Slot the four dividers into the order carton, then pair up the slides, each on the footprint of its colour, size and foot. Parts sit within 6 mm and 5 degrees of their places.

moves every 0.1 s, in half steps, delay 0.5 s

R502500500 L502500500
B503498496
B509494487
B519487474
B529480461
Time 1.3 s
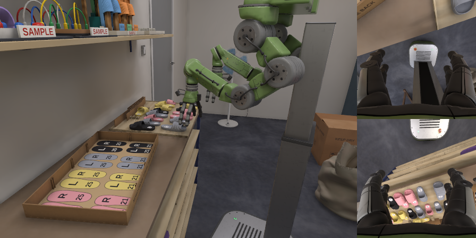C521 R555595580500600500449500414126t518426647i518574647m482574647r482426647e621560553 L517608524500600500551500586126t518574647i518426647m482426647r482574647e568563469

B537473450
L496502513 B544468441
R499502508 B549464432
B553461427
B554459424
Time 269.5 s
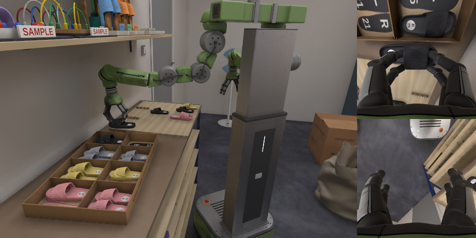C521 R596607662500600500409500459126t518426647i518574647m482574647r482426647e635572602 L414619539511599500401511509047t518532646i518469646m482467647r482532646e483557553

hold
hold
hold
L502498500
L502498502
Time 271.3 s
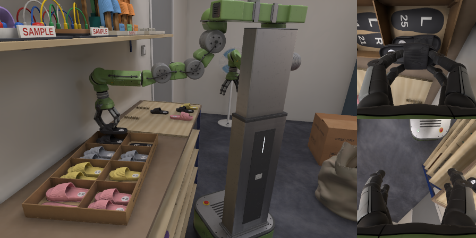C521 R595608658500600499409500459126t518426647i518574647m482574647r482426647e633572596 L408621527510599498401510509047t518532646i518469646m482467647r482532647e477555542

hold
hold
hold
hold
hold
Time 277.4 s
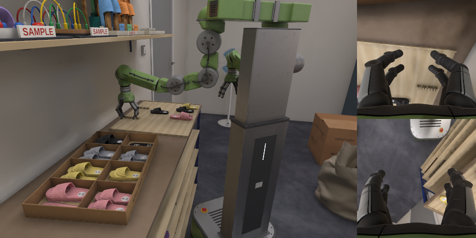C521 R590607641500600500409500459126t518426647i518574647m482574647r482426647e629572581 L429622570505600499401505513057t518536646i518464646m482464647r482537647e499571552

L549498619
L551498618502502504500
L551500618502504504500
L549504613
L543508603502502502500
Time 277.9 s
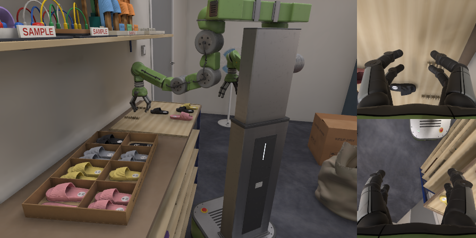C521 R590607641500600500409500459126t518426647i518574647m482574647r482426647e629572581 L442622602503600499401504516057t518536646i518464646m482464647r482537647e505573563

L537510586
L528512563502502502500
L517512538
L508508519
L505504505
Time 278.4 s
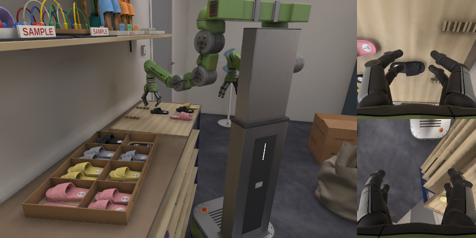C521 R590607642500600500409500459126t518426647i518574647m482574647r482426647e629572581 L456623636501600499402501518057t518536646i518464646m482464647r482537647e506572581

L502500500
hold
hold
hold
hold
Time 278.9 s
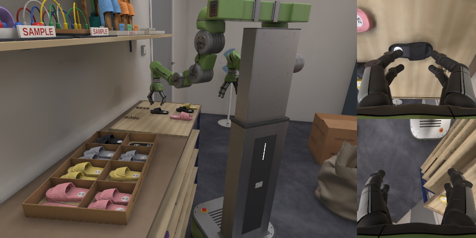C521 R590607642500600500409500459126t518426647i518574647m482574647r482426647e629572581 L461627649500600499402500519057t518536646i518464646m482464647r482537647e506571586

L500498498
hold
L500500498
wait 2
L500504498e498514502
L498512498e498516502
L498522496e498514500
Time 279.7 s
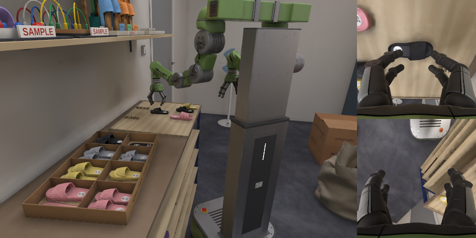C521 R590607642500600500409500459126t518426647i518574647m482574647r482426647e629572581 L461627649500600500402500519057t518536646i518464646m482464647r482537647e506571586

L498528498e498506500
L499536496
L500532498
L502526498
L502518500
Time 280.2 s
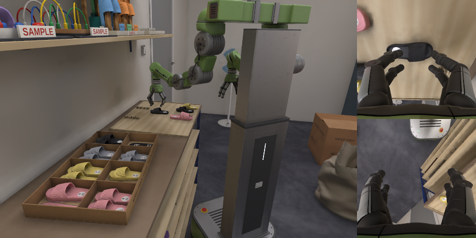C521 R590607642500600500409500459126t518426647i518574647m482574647r482426647e629572581 L460629649500600500402500519057t518536646i518464646m482464647r482537647e506573586

hold
hold
hold
hold
L502500498t500495500i500505500m500506500r500494500
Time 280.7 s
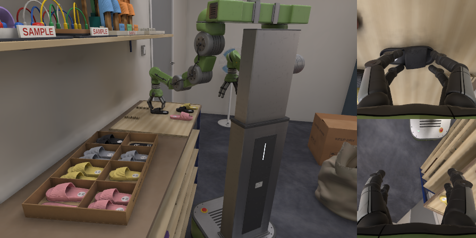C521 R590607642500600500409500459126t518426647i518574647m482574647r482426647e629572581 L460637649500600500402500519057t518536646i518464646m482464647r482537647e506575586

Lt500490500i500510500m500510500r500489500
L502500498t500496500i500505500m500506499r500494499
Lt500497499i500505499m500505499r500495499
hold
hold
L500488498i500502500
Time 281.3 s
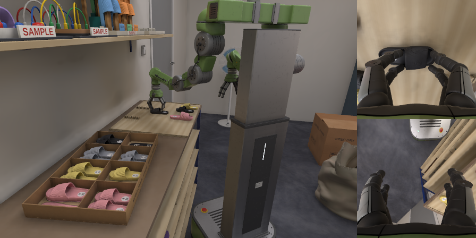C521 R590607642500600500409500459126t518426647i518574647m482574647r482426647e629572581 L460638649500600500402500519053t518534646i518466646m482466647r482535647e506576586

L502476498
L502458500
L502444498
L501438496
L501442490500498500500
L498454468t500499500
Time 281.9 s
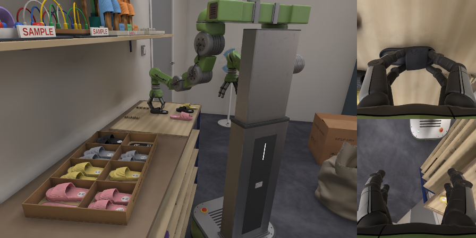C521 R590607642500600500409500459126t518426647i518574647m482574647r482426647e629572581 L460636649500600500402500519045t518531646i518470646m482469646r482531646e506575586

L496470438
L492486404500498500500
L491494378
L489500362498496498500
L488500358
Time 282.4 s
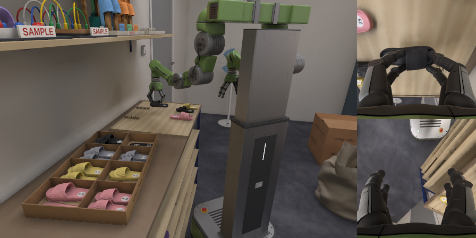C521 R590607642500600500409500459126t518426647i518574647m482574647r482426647e629572581 L460623647500600501402499518045t518531646i518470646m482469646r482531646e506572586

L488502360498496500500
L488502360
L490500360
L488500360498496498500
L488502358
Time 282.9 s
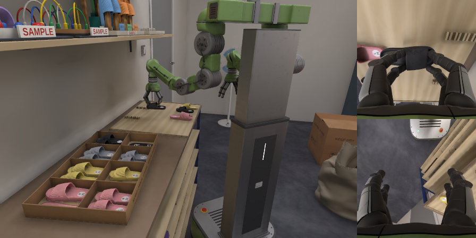C521 R590607641500600500409500459126t518426647i518574647m482574647r482426647e629572581 L457620616500600501401500516045t518531646i518470646m482470646r482531646e512577565

L488502358496496501500
L488500356
L488500358498498500500
L490502358498496500500
L490502362e499486480
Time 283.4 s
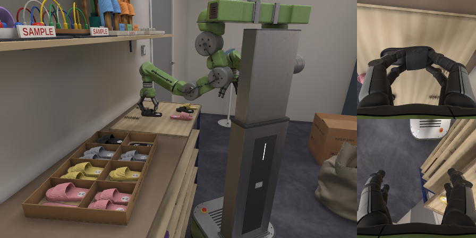C521 R590607642500600500409500459126t518426647i518574647m482574647r482426647e629572581 L453620580500600502401500513044t518531646i518470646m482470646r482530646e522578550

L490504370
L491508384498498500500
L493512410
L496512434498498500500
L497510462
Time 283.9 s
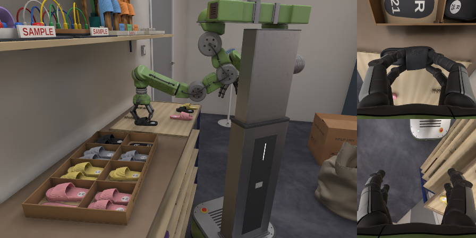C521 R590607641500600500409500459126t518426647i518574647m482574647r482426647e629572581 L450620544500600501401499510044t518531646i518470646m482470646r482530646e525576543

L500508482
L501502494r500498500
L502500498498500500500
L502498500
hold
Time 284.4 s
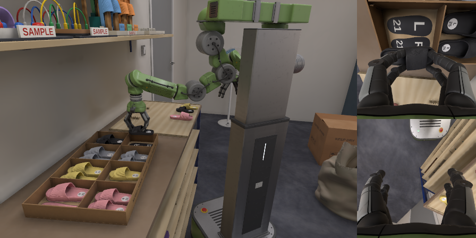C521 R590607641500600500409500459126t518426647i518574647m482574647r482426647e629572581 L448623523500600501400500509044t518531646i518471646m482470646r482530646e522575539

hold
hold
hold
L504500499
hold
